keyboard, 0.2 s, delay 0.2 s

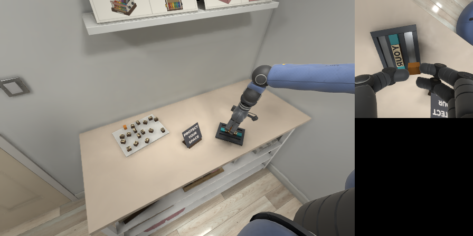R 311 700 626, -11 99 10, -58 2 -82, 15, tips 0 -20 158, 15 19 160, -15 15 159. Camera 813, 0 70 71, 100 0 0

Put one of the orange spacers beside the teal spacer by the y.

> d15 f19 s3 q2 x14
